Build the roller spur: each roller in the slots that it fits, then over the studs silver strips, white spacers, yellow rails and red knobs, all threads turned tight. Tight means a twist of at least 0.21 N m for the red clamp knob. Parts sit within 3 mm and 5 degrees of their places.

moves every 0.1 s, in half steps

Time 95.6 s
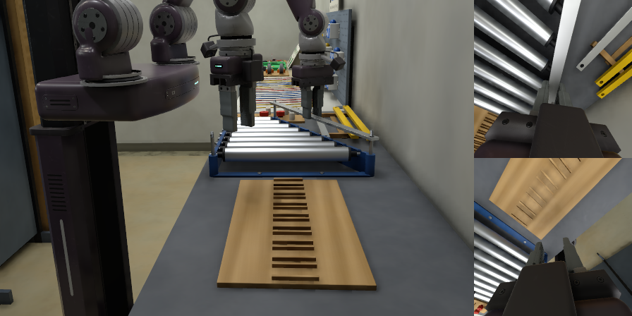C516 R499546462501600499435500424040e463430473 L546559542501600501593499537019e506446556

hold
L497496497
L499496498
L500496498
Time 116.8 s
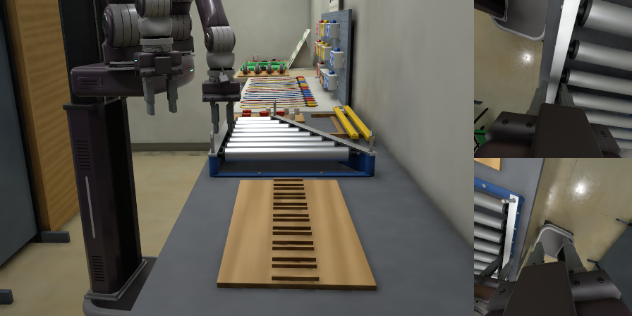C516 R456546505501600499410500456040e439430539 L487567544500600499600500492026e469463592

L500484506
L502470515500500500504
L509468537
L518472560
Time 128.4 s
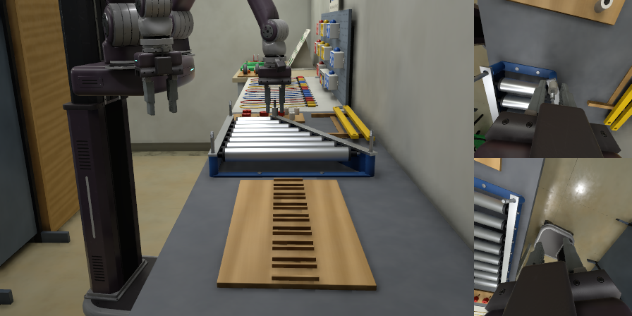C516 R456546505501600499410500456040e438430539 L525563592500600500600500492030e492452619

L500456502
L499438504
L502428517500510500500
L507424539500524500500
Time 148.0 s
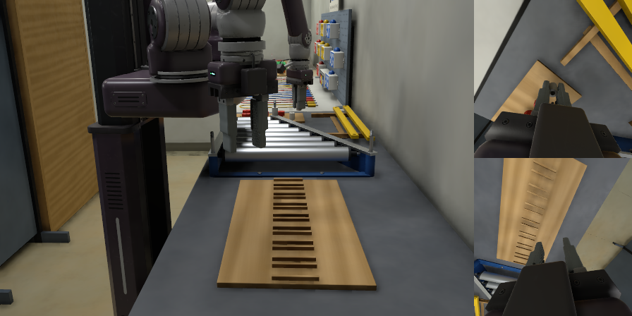C516 R501546424501600499411500455040e483430457 L551571643500600501543501410016e528454619

L512478404
L513480394
L511482391
L511484393
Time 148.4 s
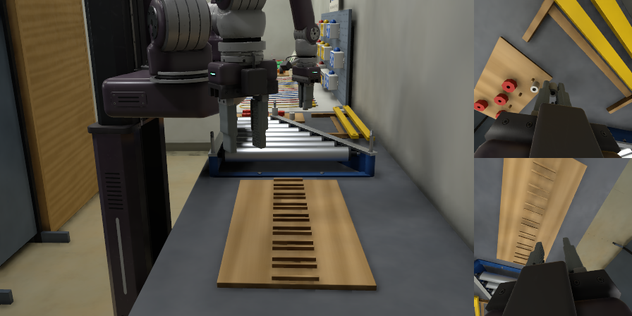C516 R501546423501600499411500455040e484430457 L553567621500600502543502410016e530447605

L513484394
L513484392
L513484392
L513484392
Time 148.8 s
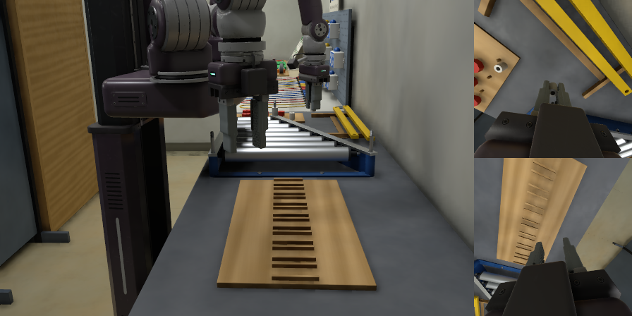C516 R501546423501600499411500455040e484430457 L556564598500600502543502410016e532442590

L513482392
L513482392
L513484392
L511484391
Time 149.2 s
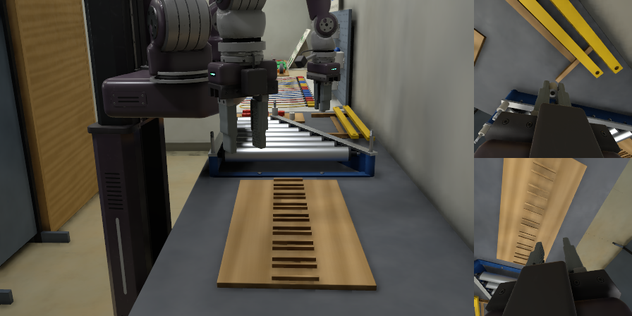C516 R501546423501600499411500455040e483430457 L559560574500600502543501410016e532439575

L513484392
L513484394
L513484394
L513484392
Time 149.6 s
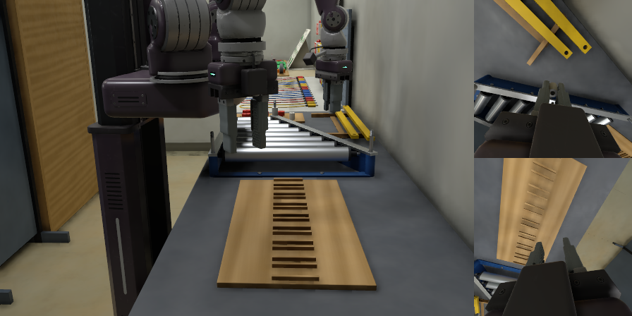C516 R501546423501600499411500455040e483430457 L561557551500600501543501410016e530438562

L513482392
L513482392
L513484392
L513484392
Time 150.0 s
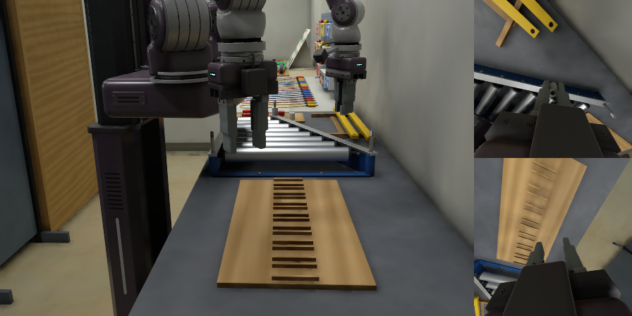C516 R501546423501600499411500455040e483430457 L564553528500600501543501410016e529440551

L515482392
L515484394
L513484394
L512484396
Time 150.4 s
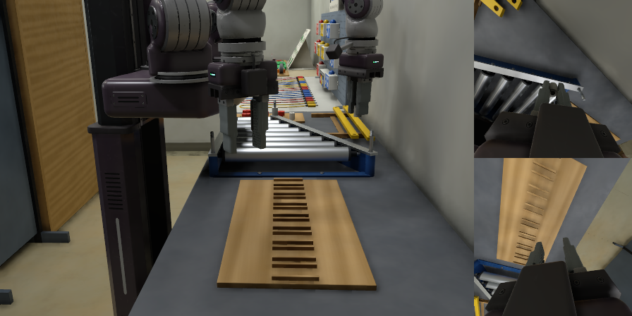C516 R501546423501600499411500455040e483430457 L566550505500600501543501410016e529444539

L513484402
L512486414
L509488432
L506492454
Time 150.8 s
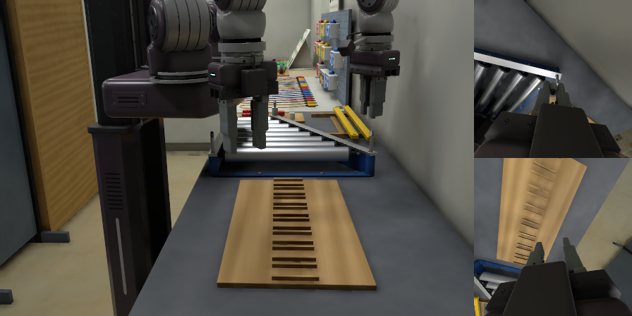C516 R501546423501600499411500455040e483430457 L568547488500600501543501410016e530449530

L503494474
L502496486
L500498494
L499498498
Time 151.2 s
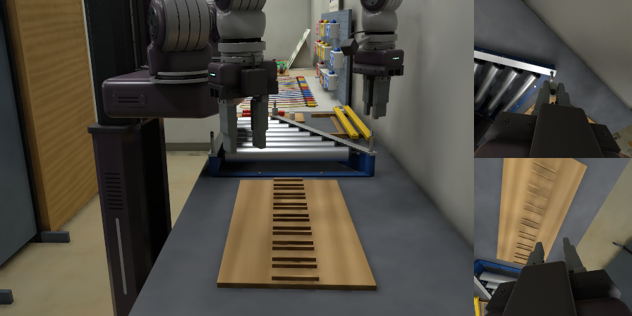C516 R501546423501600499411500455040e483430457 L569547485500600500543500410016e530451528

hold
hold
hold
hold
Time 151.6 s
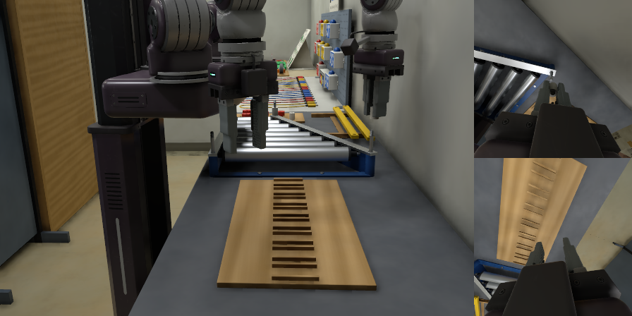C516 R501546423501600499411500455040e483430457 L569547485500600500543500410016e530451528

hold
L499498506
hold
hold
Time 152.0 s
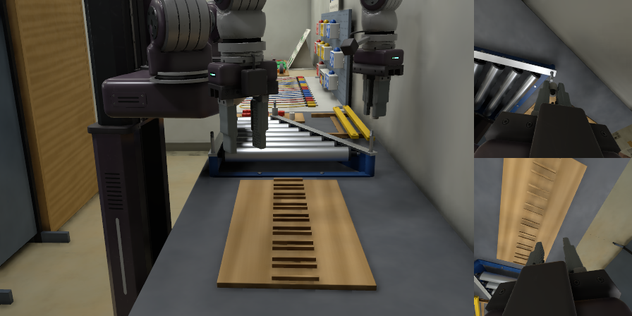C516 R501546423501600499411500455040e483430457 L569547485500600500543500410016e530451528

hold
hold
hold
hold
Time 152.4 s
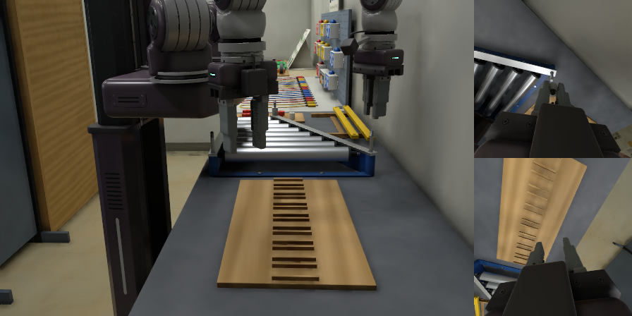C516 R501546423501600499411500455040e483430457 L569547485500600500543500410016e530451528

L495514505
L493530504499502498500
L495530505
L497522503
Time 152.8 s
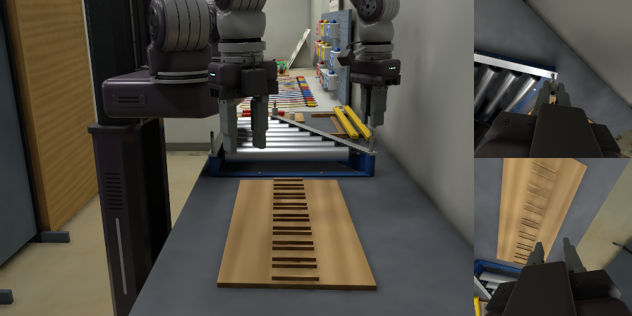C516 R501546423501600499411500455040e483430457 L568552486501600499542499409016e531452527

L497518503
L498514501
L500512502
L500512502
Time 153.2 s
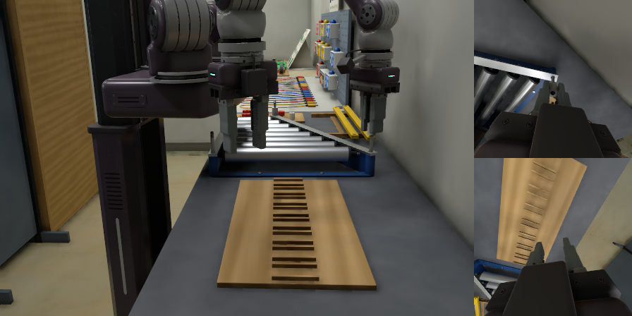C516 R501546423501600499411500455040e483430457 L568556486501600499542499409016e532454527

L498510501
L498504501
hold
hold
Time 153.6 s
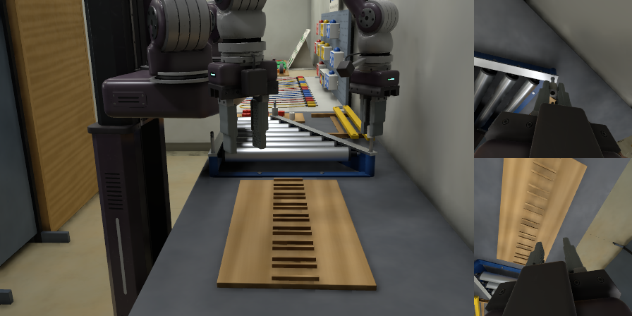C516 R501546423501600499411500455040e483430457 L568557486501600499542499409016e532455526

L498512501
L497524503
L500528502
L498526501
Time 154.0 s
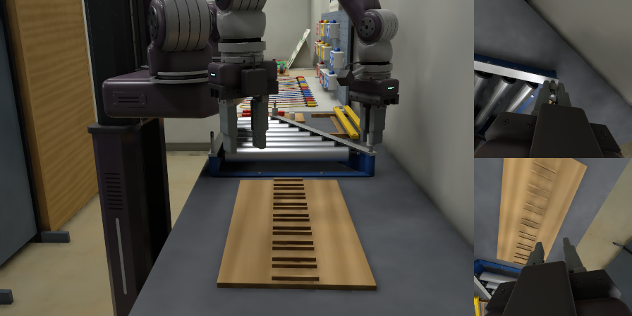C516 R501546423501600499411500455040e483430457 L568561486501600500542499409016e533458525

L498518501
L500510502
L500506502
hold
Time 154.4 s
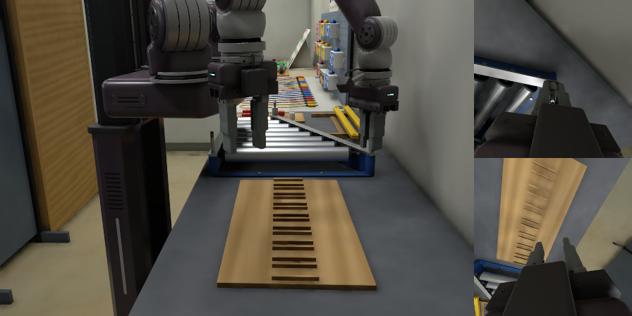C516 R501546423501600499411500455040e483430457 L568565486501600499542499409016e534460524

hold
hold
L497498503500500500514
hold
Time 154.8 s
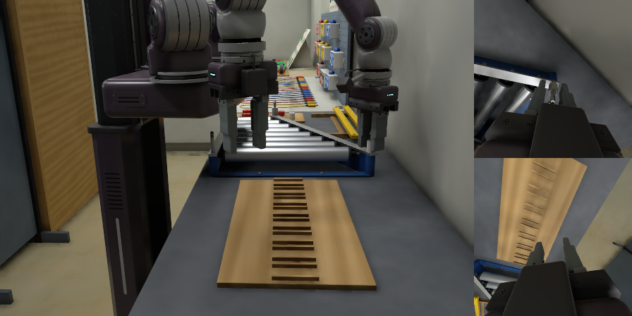C516 R501546423501600499411500455040e483430457 L568565486501600499542499409030e534460524

hold
hold
L500492502
L500478502
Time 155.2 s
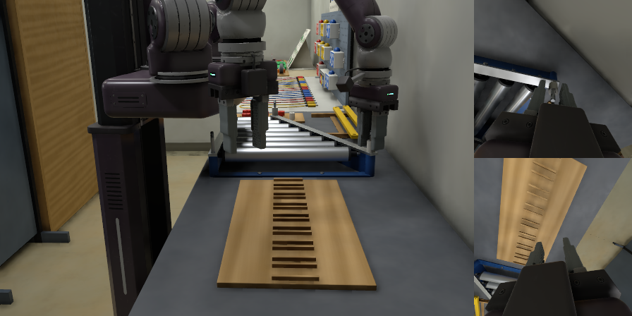C516 R501546423501600499411500455040e483430457 L568564486501600499542499409030e534460524

L498462501
L497448503
L492440508
L488436514
